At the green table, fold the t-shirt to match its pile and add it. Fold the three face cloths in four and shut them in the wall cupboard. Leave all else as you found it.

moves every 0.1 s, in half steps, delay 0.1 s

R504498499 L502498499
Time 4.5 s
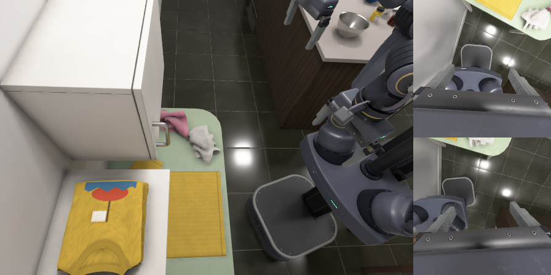C558 R577600407500600500464500593110e648574397 L584612321500600500464500593110e653577291

B504499495
B515497482
B528495465
B540492449
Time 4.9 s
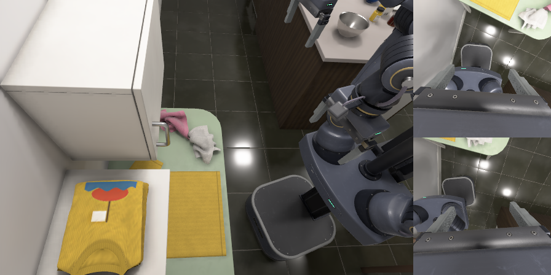C558 R576600412500600500469500595110e645574397 L578612325500600500469500595110e643577291

B547490440
R498500499 L500500500 B551488435
B549489438
B543490445
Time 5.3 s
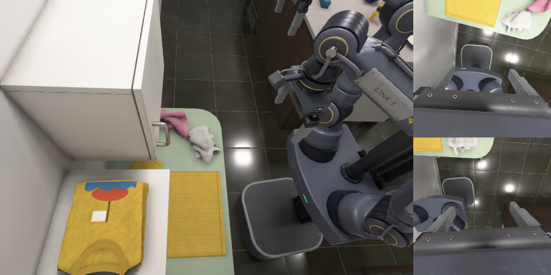C558 R568600427500600500487500599110e634574400 L554612341500600500487500599110e613577296

B533493457
B520496474
hold
hold
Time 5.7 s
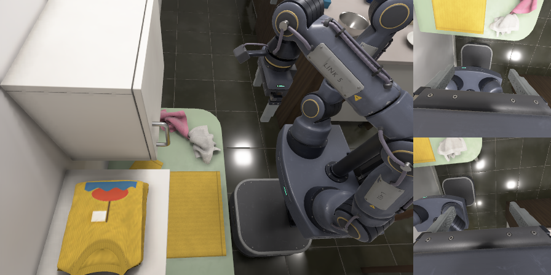C558 R566600435500600499496501600110e630573401 L545612351500600500496500600110e600577300

hold
hold
hold
hold
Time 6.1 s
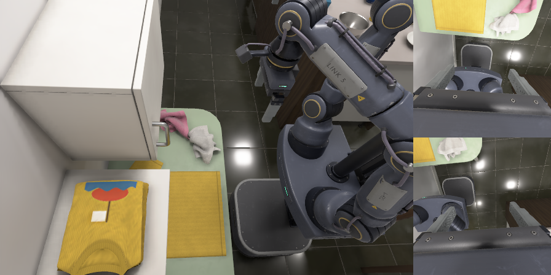C558 R566600434500600499496501600110e630574402 L545612350500600500496500600110e600577300

hold
R496510484499498502500 L490500483499500504500
R485524471498496506500 L474502466500500506500
R474536456500494508500 L458502448501500511500
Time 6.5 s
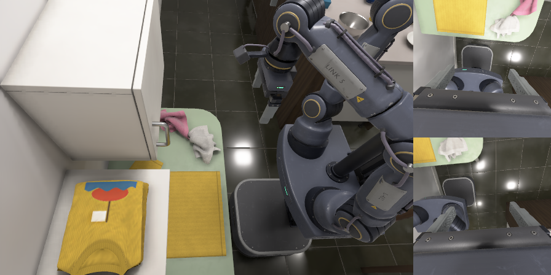C558 R564603432499600499494501600110e631573401 L542613347498600500496500600110e600577298

R467546444499492510500 L445502432500500515500
R464550439499492510500 L443504427500500515500
R464552439497492512500 L440504429498500514500
R464552441497492512500 L440504429498500516500
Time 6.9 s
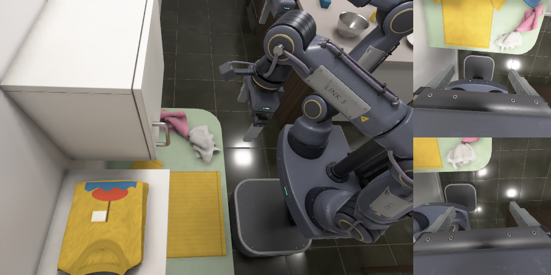C558 R556614419491600498489501599110e634574398 L529614333488599500496500600110e599577292

R464552441499490512500 L440504429500500516500
R464554439499490512500e503500495 L438502428500500516500
R464552439497492512500e498500499 L438502428500500516500
R463550443497492512500e494500509 L442502431500500516500
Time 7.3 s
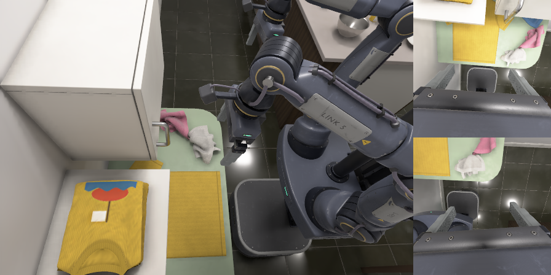C558 R548626406484599496482501598110e635574397 L515615317476597499497500600110e598577286

R463550443497492512500 L443502432498500516500
R466550441499492512500 L442502431498500514500
R464552441499490512500 L440504431500500515500
R463552443497490512500 L442504431500500516500
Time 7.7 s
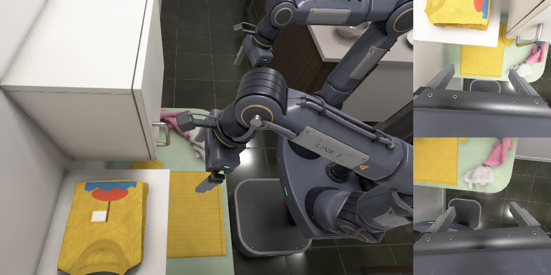C558 R539638394476597494475500597110e631574403 L501616302466594499497500600110e595578282

R467548446497492510500 L444502436498500514500
R475534460498494508500 L461500453499500510500
R486520476498496506500 L477500471500500508500
R497508489 L493498486
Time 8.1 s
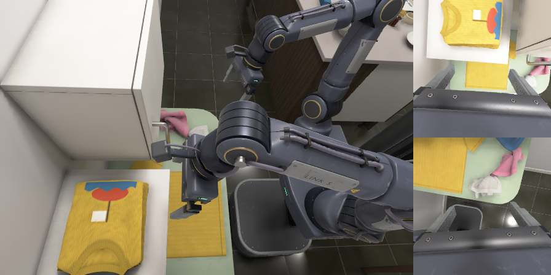C558 R533646385471595491471500596110e624576413 L492616291458591499497500600110e592580279

L501498496
R502498501
hold
hold
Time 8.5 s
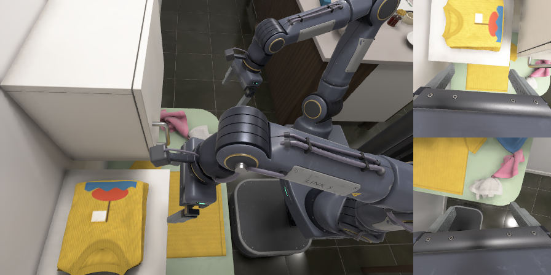C558 R533647384470595491471500596110e623576414 L491616291458591499497500600110e592580279

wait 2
R504498501 L504498501
R506498500 L506498502
R506498500
hold
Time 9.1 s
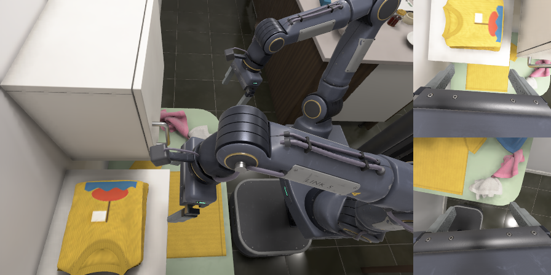C558 R533647384470595491471500596110e624576413 L492616291458591499497500600110e593579279

L502498499
hold
R496506499499500502496 L509506504500500500496
R483520495498502506500 L522520512
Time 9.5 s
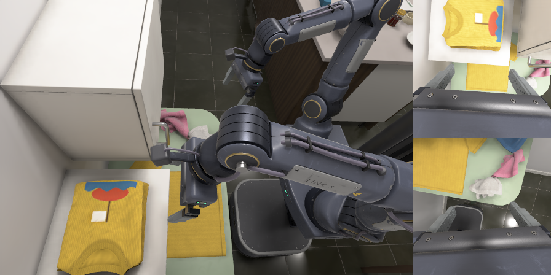C558 R533647384470595491471500596110e624576414 L492617291458591499497500600110e593579279

R467538491497504512489 L536538522500500500489
R452552487495506517500 L550556530
R442560483495506519482e417546571 L559564536500500500492
R439564480495504519500e417542549 L561566537
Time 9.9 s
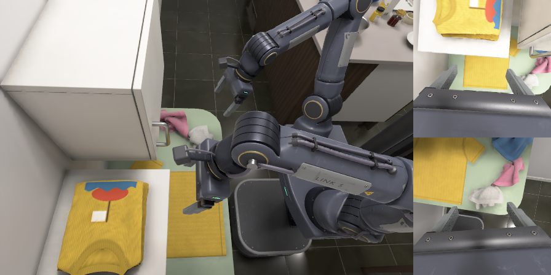C558 R522658382460591490475500597091e609584430 L502628298457590499497500600091e602576276

R439566480495506519492e423536525 L563568537500500500492
R441566480494506521500e425532511 L563568535
R441564480495506519493e424532505 L558570538500500500494
R441560480496504515500e424534499 L546574539
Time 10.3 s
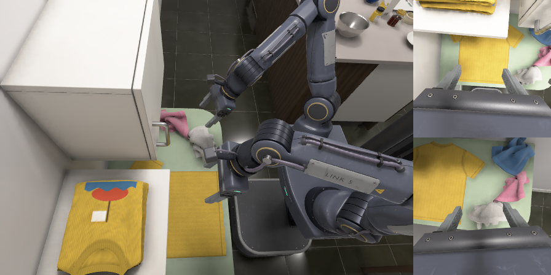C558 R509673378447584488479500598076e592592434 L515644306457590498497500600077e610575274

R442554483499504512494e425538495 L533578540501500498494
R441552482499504510500 L524584543
R441552482498504508495 L518586544500500500494
R442550483498504506500 L518588544
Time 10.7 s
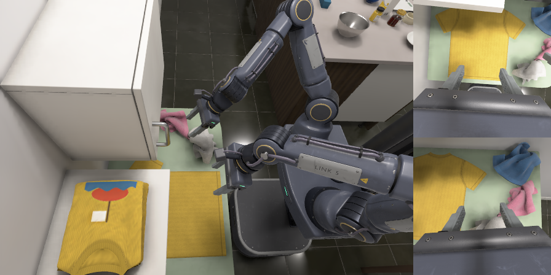C558 R496685374441580488481500598065e576601432 L520662315458591498496500600065e606575280

R442548485500502506494 L518586542502500501494
R442550483500502508500 L516584541
R442550483500504508494 L516584543500500500494
R442550483498504506500 L518584544
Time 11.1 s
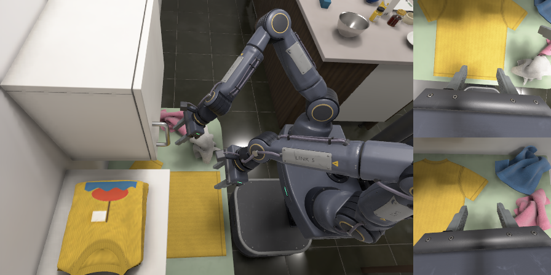C558 R483697370437577489483500599053e562612428 L523681325457590498496500600053e598577293

R444548483498504506494 L516584541500500500494
R444548483500504506500e454562480 L516584541
R442548483500502506494 L518586542500500500495
R442550483498502508500 L518584544
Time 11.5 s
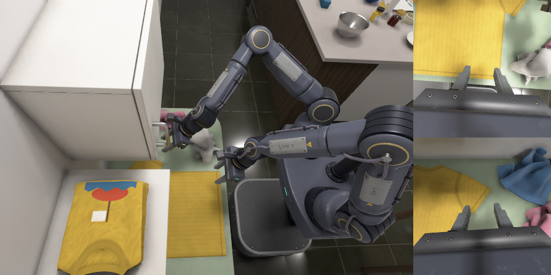C558 R470708366434575490485500599041e552625424 L527701334458591498496500600042e592584313

R443548481498504508494 L516584543502500501494
R441550480500504506500 L516586543
R452540485500502506500 L514570535
R470526490 L510546523
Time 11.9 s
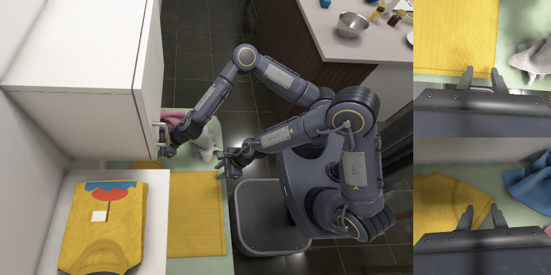C558 R457719362431571491487500599035e545637417 L529718343458591498496500600036e590596334

R485510494 L508524510500502500500
hold
R500498500 L502500499500500500497
L502498499500500500497
hold
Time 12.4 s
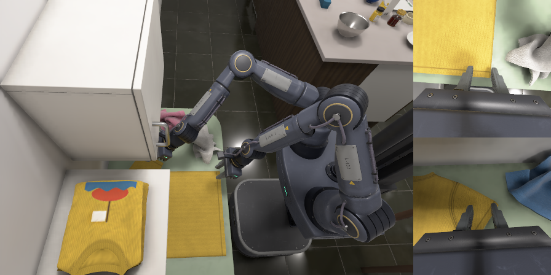C558 R455721362430571491487500599035e544640415 L530722345458591498496500600036e590599338

R502498499
hold
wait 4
R501496498 L501498498
hold
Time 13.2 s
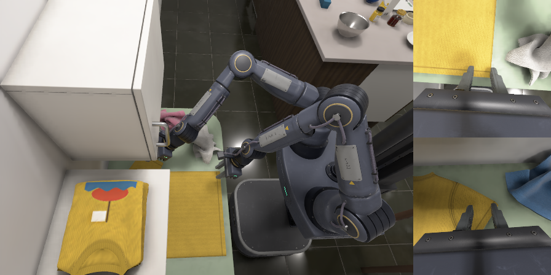C558 R455721362430571491487500599035e544640415 L530722345458591498497500600033e590599338

hold
hold
R501504498 L501506498
R501512498 L501514498
R501522498 L501522498
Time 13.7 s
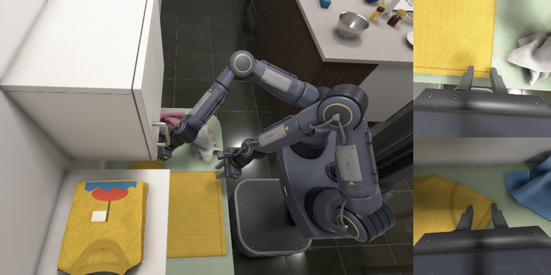C558 R455721362430571491487500599035e543641415 L530723345458591498497500600033e589600339

R500528500500502500500 L500524500
R500526500 L501524498
R500522500 L501522498
R501516498 L501516498
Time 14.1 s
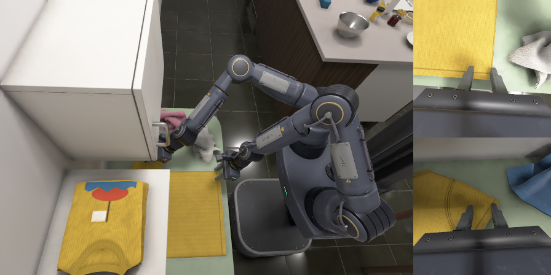C558 R454727362430571492488500599035e542645414 L530728345458591498497500600033e588605343

R501510498 L502510499
R502504499 L502506499
R502502499
R502500499499500502497
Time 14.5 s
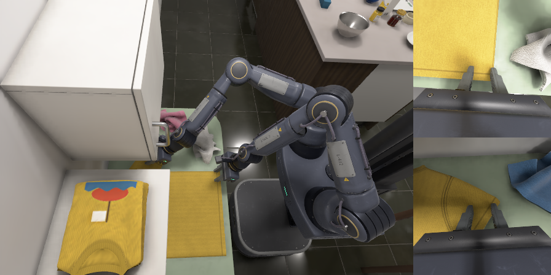C558 R454730362430571492488500599035e542646414 L529730345458591498497500600033e588606345

R502500499499500502496 L501500498
R502498499500500500508
L502500499
hold
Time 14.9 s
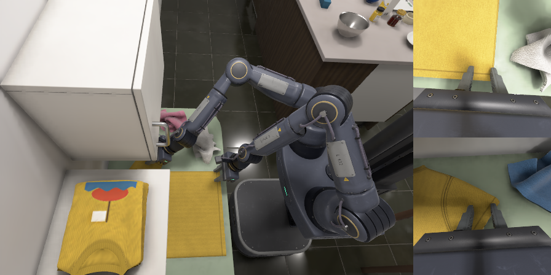C558 R454730362430571492488500599031e542646414 L529730345458591498497500600033e588607345

hold
hold
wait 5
R502502499 L502502499
R502504499 L502504499
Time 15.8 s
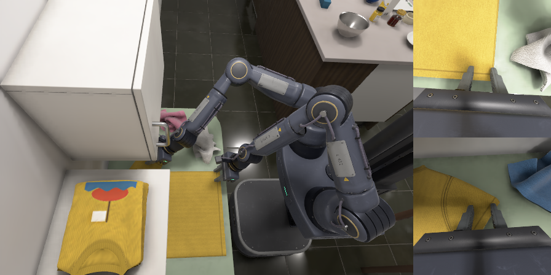C558 R454730362430571492488500599033e542647414 L529731345458591498497500600033e588607345

L502504499
hold
hold
R502502499500500500495 L502504499502500501496
hold
